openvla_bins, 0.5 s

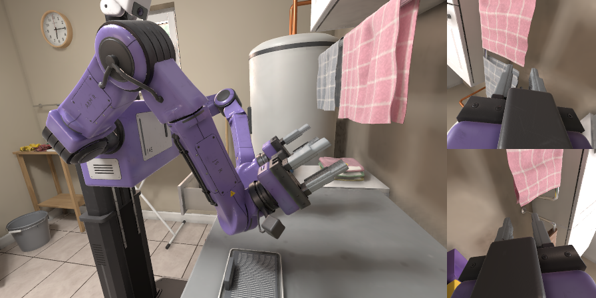R 185 13 350, 75 -57 -34, -62 -78 -6, 39. L 230 -38 539, 75 -57 -33, 62 78 7, 34. Base. Camera 1222, -6 -97 -25

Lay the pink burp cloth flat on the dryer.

160 102 126 117 139 88 81 158 115 120 118 139 87 81 128 128 128
